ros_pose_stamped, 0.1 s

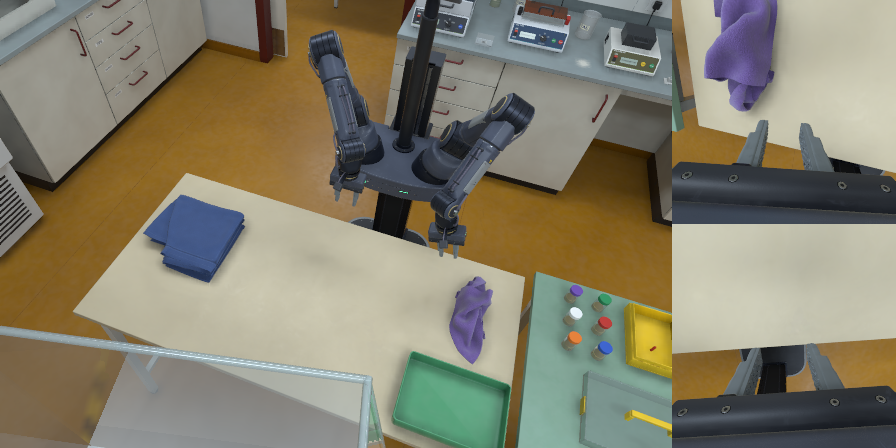R 382 -105 233, 0 -1 -100, 1 -100 1, 50. L 428 270 173, -1 26 -96, 0 -96 -26, 35. Base. Camera 1422 170 1410, -61 -18 -77, -33 94 5
right_pose: {position: {x: 0.3823, y: -0.1054, z: 0.2333}, orientation: {x: 1.000, y: 0.004, z: -0.001, w: 0.003}}
right_gripper: {position: 0.0500}
left_pose: {position: {x: 0.4280, y: 0.2701, z: 0.1733}, orientation: {x: -0.991, y: 0.001, z: 0.004, w: 0.134}}
left_gripper: {position: 0.0347}
base: {forward: 0.0000, left: 0.0000, turn_left: 0.000}

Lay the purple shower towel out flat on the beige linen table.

right_pose: {position: {x: 0.3821, y: -0.1055, z: 0.2334}, orientation: {x: 1.000, y: 0.004, z: -0.001, w: 0.003}}
left_pose: {position: {x: 0.4403, y: 0.2778, z: 0.1435}, orientation: {x: -0.978, y: 0.005, z: 0.002, w: 0.208}}
base: {forward: 0.0000, left: 0.0001, turn_left: 0.000}
